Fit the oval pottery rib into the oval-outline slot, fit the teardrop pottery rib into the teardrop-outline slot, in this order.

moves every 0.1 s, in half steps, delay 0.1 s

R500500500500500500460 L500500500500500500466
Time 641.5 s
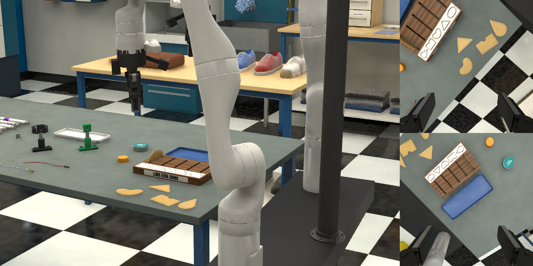C517 R501594740497600497464502593085e581519734 L460614674502600503516502401085e505524610

R492516501497496503460 L510512492500490500500
R480540500494488507460 L525528481500476500500
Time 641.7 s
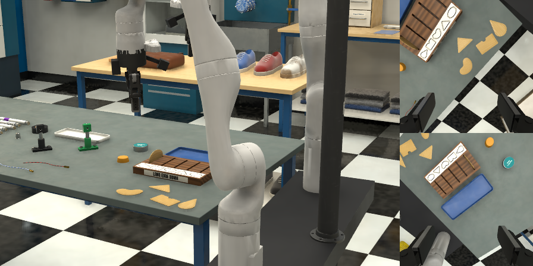C517 R500595740496600496463502593084e581519734 L461615673502600503519502402085e506524609

R474554500493482509500 L533540475500468500500
R471556499492480512460 L534542473498466501500
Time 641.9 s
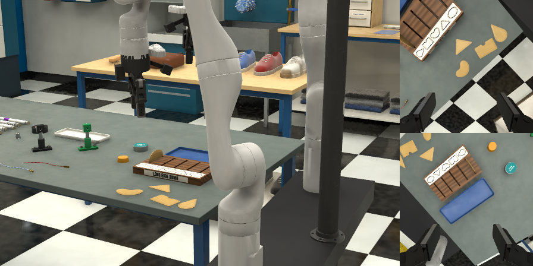C517 R498601740494600493456504590060e580519735 L465620671502600503531502405073e508523607

R471556499490482513464 L536540472498466501500
R472558501490482513500 L535540474500466500500
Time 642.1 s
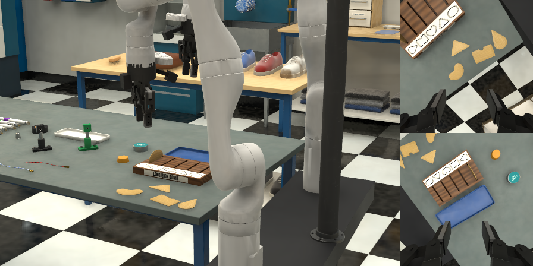C517 R494607740490599489450505586045e579520736 L469624668501600502544501410051e511522604

R472556501492482512500 L534542473500466500500
R472554501492482512500 L536542472500466500500
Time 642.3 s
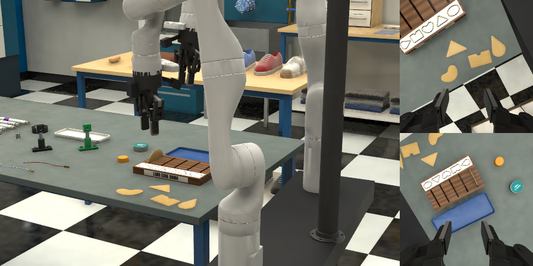C517 R491614740487598485443505582032e577520737 L472629665501600502556501417051e513521602

R471556499490482513500 L537540474500466500500
R472556501490482513500 L535540474500466500500
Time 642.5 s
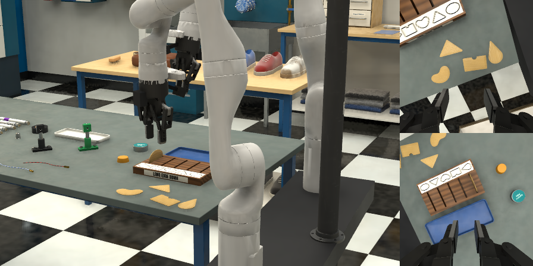C517 R488620740484597480437506578024e574521738 L476634662501600502566501425051e514521600

R472556501492482512500 L534540473500466500500
R471556499492482512500 L534540473500466500500
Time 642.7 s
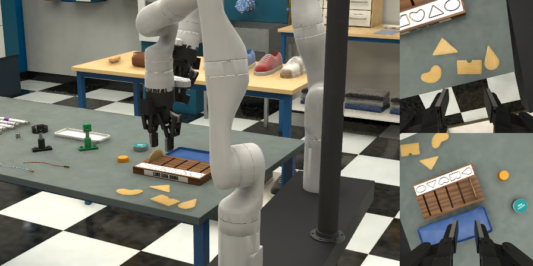C517 R485626740481595476432505573024e570522740 L480639659500600502576501435051e516520599

R471558499490482513500 L534540473500466500500
R472558501489482511500 L534540473498466501500
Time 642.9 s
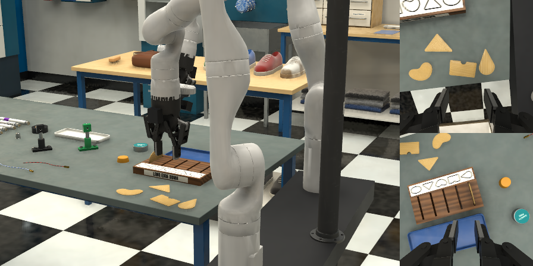C517 R482633740479594471427505568024e566523743 L484643656500600501584500446051e517520598

R474554500491482510500 L535540474500466500500
R475550497492482512500 L533540475500466500500
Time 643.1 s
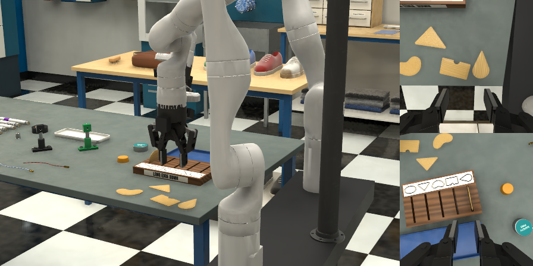C517 R479639740478592467422504562024e561525747 L488648653500600501590500457051e517520597

R478548494492484512500 L531540476500466500500
R479548491493486509500 L526544480500466500500
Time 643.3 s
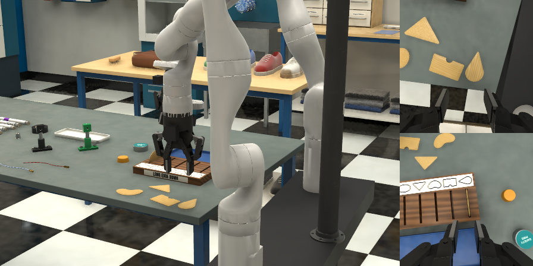C517 R476644740477590463418502557024e556528751 L491652650500600501595500470051e518520598

R482548484492488508500 L519554483500468500500
R485546480494488507500 L511566491500468500500
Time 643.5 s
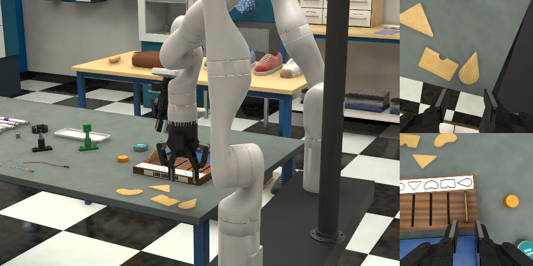C517 R474650738476588459415501552024e552530755 L494658648500600500598500482051e517520601

R491534484496492506500 L505552496500476500500
R496514491 L501522497500490500500
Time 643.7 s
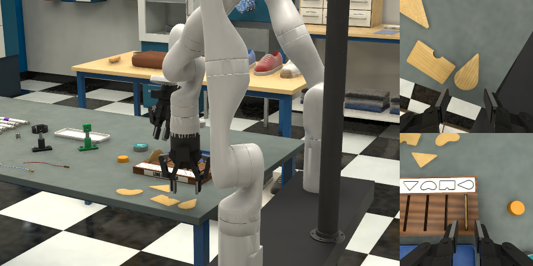C517 R473654736476587457413500549024e549532757 L494665648500600500600500493051e516522606

L500502500500498500500
hold
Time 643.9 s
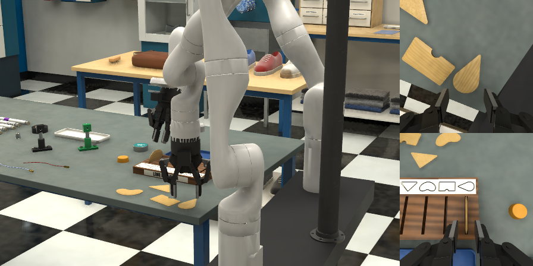C517 R473654735476587456413500549024e549532757 L494665648500600500600500494051e516522607

hold
hold
R495516493 L500516500
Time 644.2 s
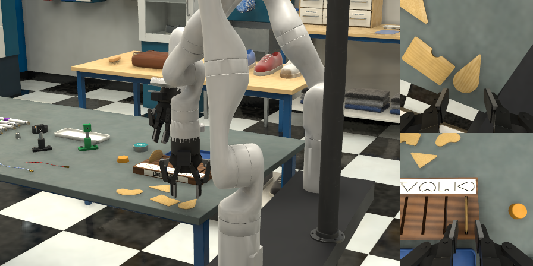C517 R473654736475587456413500549024e549532757 L494665648500600500600500494051e516522607

R491530484500498500500 L500530500
R492532482 L499528498
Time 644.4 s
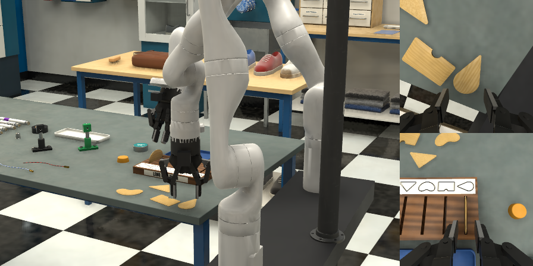C517 R472657735476587456413500549024e546534758 L494668648500600500600500494051e514523610

R493520488 L500516500
R495520489 L500510500e501504513
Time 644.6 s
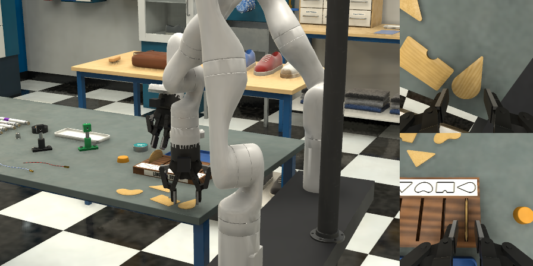C517 R471660733476587456413500549024e545535758 L494670648500600500600500494051e514524612

R493518490 L500508500e502504510
R497510493 L500506500e500502506
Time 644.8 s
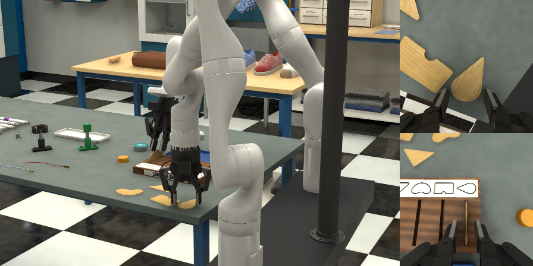C517 R470662732476587456413500548024e543536759 L494671648500600500600500494051e514524613

R499504498 L500502500
hold
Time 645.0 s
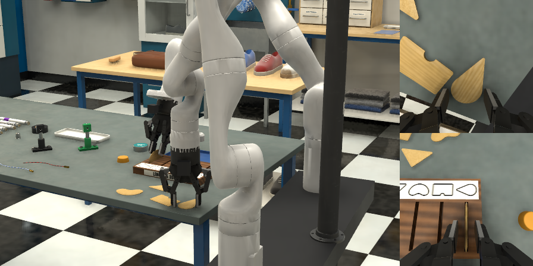C517 R470663731476587456413500548024e543536759 L494672648500600500600500494051e514524614

R501500502500502500476 L500500500500502500489
L500500500
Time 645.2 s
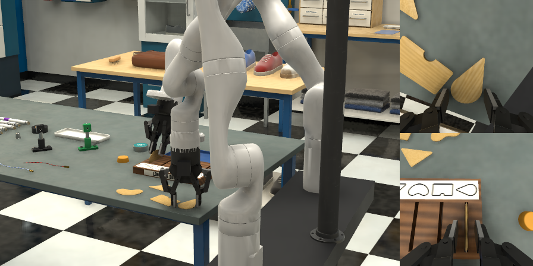C517 R470663731476587456413500549024e543536759 L494672648500600500600500493051e514524614

hold
hold
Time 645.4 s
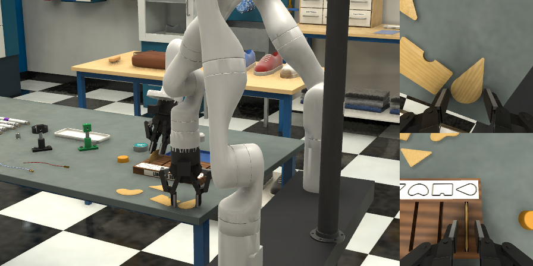C517 R470663731475587456413500549023e543536759 L494672648500600500600500493046e514524614

hold
hold
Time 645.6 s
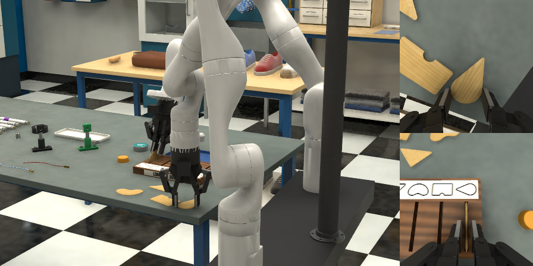C517 R470663731476587456413500549003e543536759 L494672648500600500600500493044e514524614

L500500500500500500496
hold
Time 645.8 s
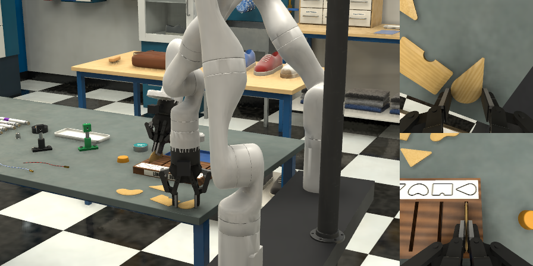C517 R470663731476587456413500549003e543536759 L494672648500600500600500493044e514524614

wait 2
R498484501 L499464503
R502468499e516486482 L495430509503500501500
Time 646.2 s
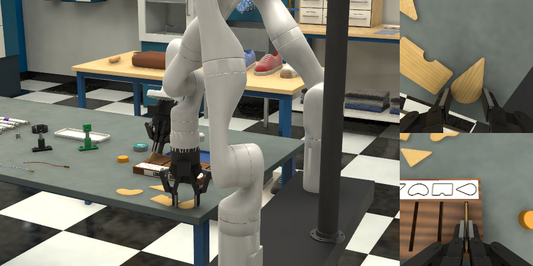C517 R470663731476587456413500549003e544536758 L494671648500600499600500493044e515523611

R516454491e534474473 L483430522510506504500
R535454479 L473452533516514508500
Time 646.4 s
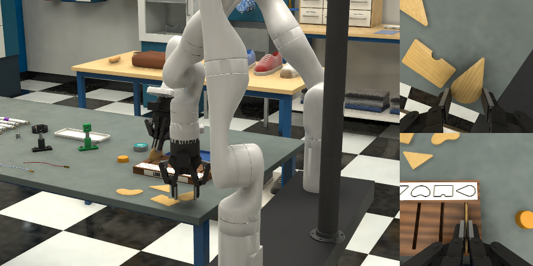C517 R471658731475587456413500549003e547533756 L493662649499600502600501492044e517521603

R554470469 L465460545523518512500
R568492460 L461464551527518513500
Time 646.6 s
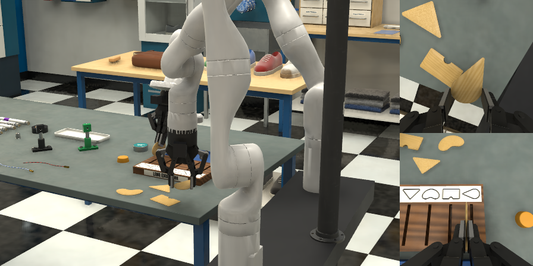C517 R475653728475587457413500549003e553529753 L490658654496599510599505486044e518520598

R574500458 L460468554529518512500
R572498459 L462468553527520513500
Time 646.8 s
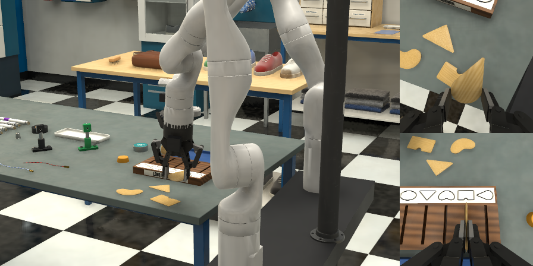C517 R484653724475587456413500549003e559526750 L485654660492598520597512480044e518519595

R563500465 L465472545524518511500
R553500471 L471476538522514510500e490498481
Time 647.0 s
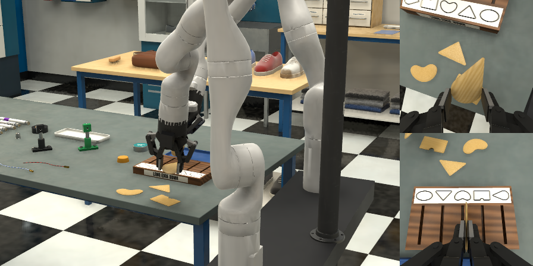C517 R491653719475587456413500549003e564524748 L481650665490595530595519474044e518519593

R546500476 L475478534519512509500e486500482
R543502478 L478480531516510508500e488500488
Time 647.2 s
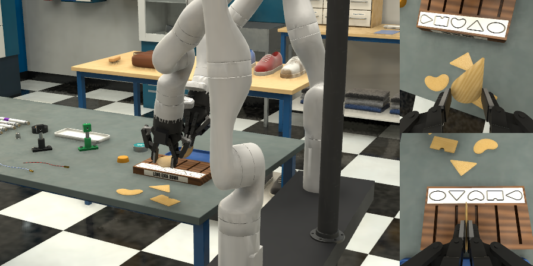C517 R497653716475587457413500549003e568523746 L478648669488592538592524471044e516519591

R537502480 L479484526516510506500e488500492
R533502482 L482486525515510505500e484500494
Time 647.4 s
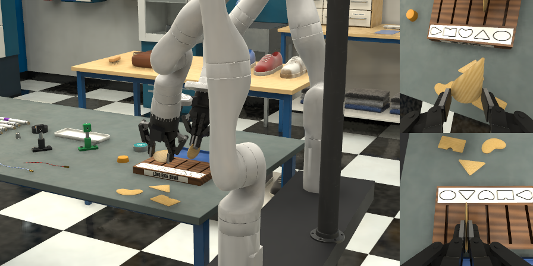C517 R502653714475587456413500549003e571522745 L476646673487589543591529469044e515519590

R533502480 L482484525515510505500e484502492
R526506485 L480484526513508505500e479502491
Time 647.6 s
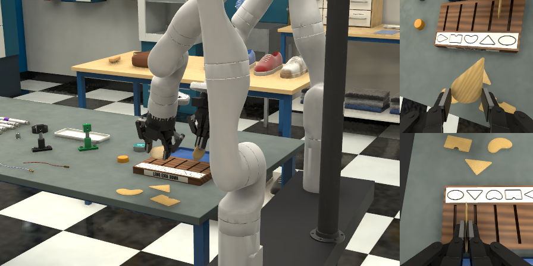C517 R505653712475587456413500549003e573521744 L474644675487586549589532467044e513519590

R514512492 L482484525513508505500e476502490
R506516498 L482484525514510507500e471504488
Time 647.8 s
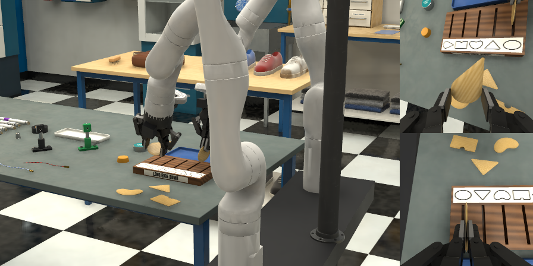C517 R508654710475587457413500549003e573521744 L471643678487584553587536466044e511520589

R506518498 L482484525513510505500e465504484
R504514498 L485486521510506504500e466504486
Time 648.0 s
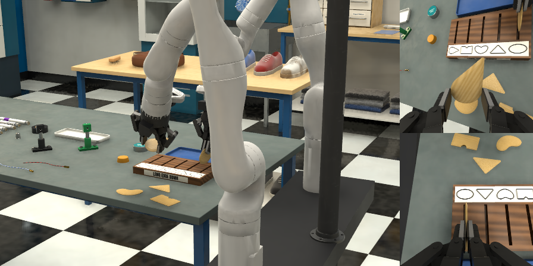C517 R508656710476587456413500549003e571522745 L470641681486581558584540464044e507520587

L492492512505504502500e481504491
R500502500 L497496503503502501500e494502496
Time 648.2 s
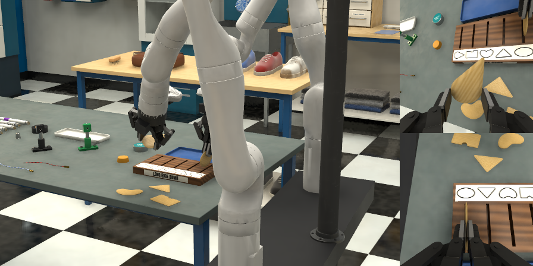C517 R509658710476587456413500549003e571522745 L468640683487579560583542464044e505520586

hold
L500502500
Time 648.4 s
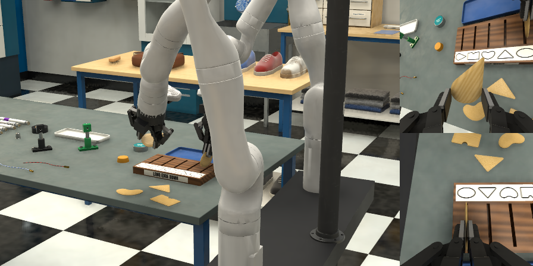C517 R509658710476587456413500549003e571522745 L468639683487578561583542463044e505520586

hold
R500502500
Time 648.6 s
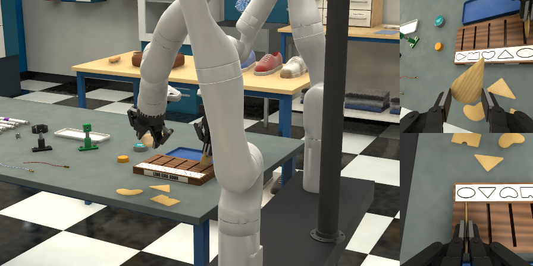C517 R509658710476587456413500549003e571522745 L468639683487578561583542464044e505521586

R500508500
R500514500
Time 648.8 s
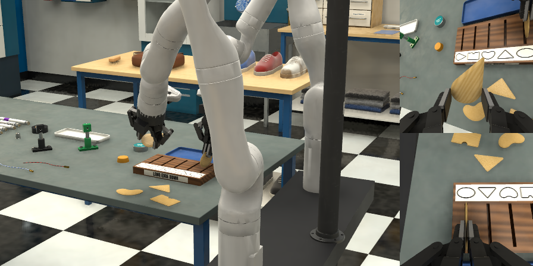C517 R509658710475587456413500549003e570522746 L468640683487578561583542464044e505521586

R500516500
R500516500
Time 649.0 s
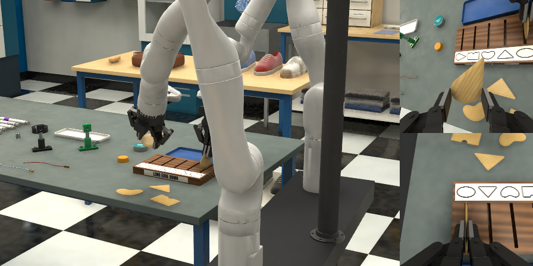C517 R509660710476587456413500549003e568523747 L468640683487578561583542464044e505521586

R500516500
R500512500
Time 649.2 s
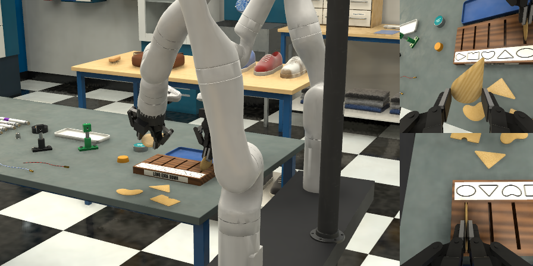C517 R509662710476587456413500549003e566524749 L468640683487578561583542464044e505521586

R500506500
hold
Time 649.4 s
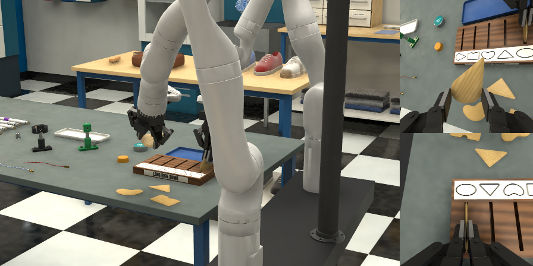C517 R508663710476587456413500549003e565524749 L468640683487578561583542464044e505520586

hold
R500502500500500500512
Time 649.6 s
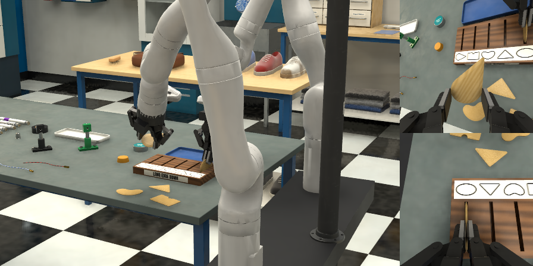C517 R509663710475587456413500549003e565524749 L468640683487578561583542464044e505520586

hold
hold
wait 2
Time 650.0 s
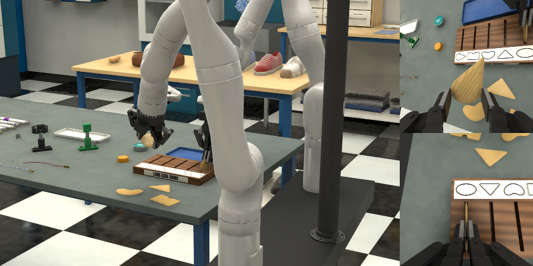C517 R509663710475587456413500549009e565524749 L468640683487578561583542464044e505520586

hold
R501496502
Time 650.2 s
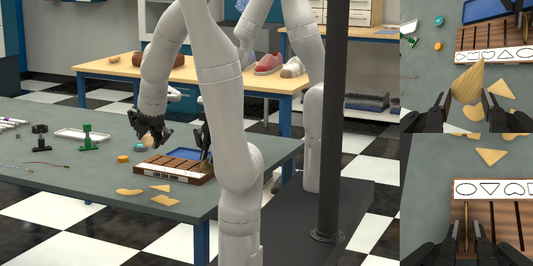C517 R509663710476587456413500549018e565524749 L468640683487578561583542464044e505520586

R504466516 L499498507503502501500
R507430532 L497494514505502502500
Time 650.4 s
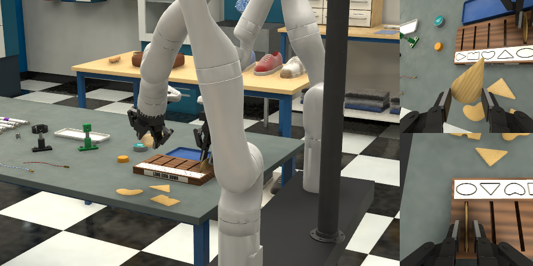C517 R509662710476587456413500549018e569523747 L468639683487578561583543463044e504521586

R495428530495508493500 L494492518505504502500
R479446517489520485500e517494480 L493492518506504504500
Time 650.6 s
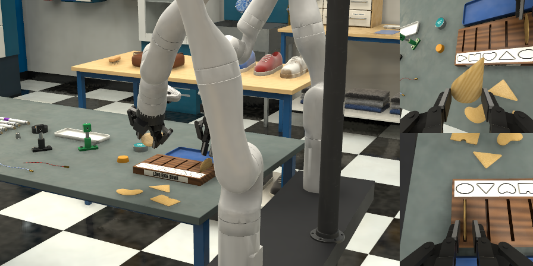C517 R509653714475586456414500550018e577521743 L468639685487577563582544463044e502521585

R462458507486524482500 L493494520508504503500
R453460502483526481500 L497492519508504503500
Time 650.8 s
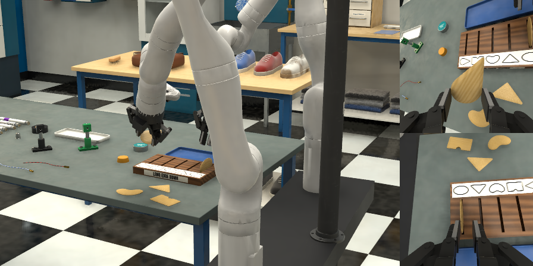C517 R506648715476586454419508558018e576521742 L467638687487575565581546463044e498522584

R449462502483526481500 L493492518505504502500
R449462502483526481500 L495492519505506502500
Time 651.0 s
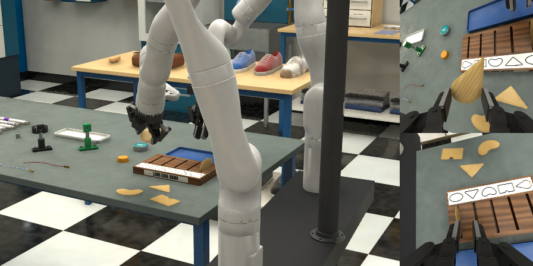C517 R501643716477584451426518565018e574521743 L466637689487573567580548463044e495523584

R451462501485526480500 L495492519508506503500
R451462501486526482500 L493492520508504503500
